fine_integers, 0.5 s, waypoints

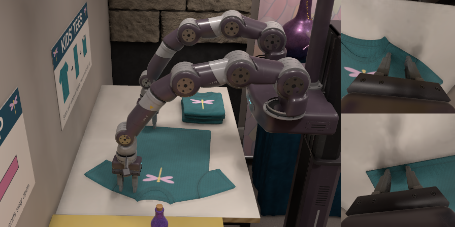R 540 -216 20, -1 0 -100, -100 5 1, 41. L 565 218 21, 0 0 -100, 100 -5 0, 39. Base. Camera 356 1358 967, 5 -87 -49, -100 -6 2
53983,-21597,1955,21550,-22755,-147,4138,56476,21841,2103,22682,21678,-47,3897,0,0,0

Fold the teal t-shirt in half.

53985,-21628,1738,21550,-22756,-149,4138,56490,21789,1888,22685,21679,-48,3897,2,3,1
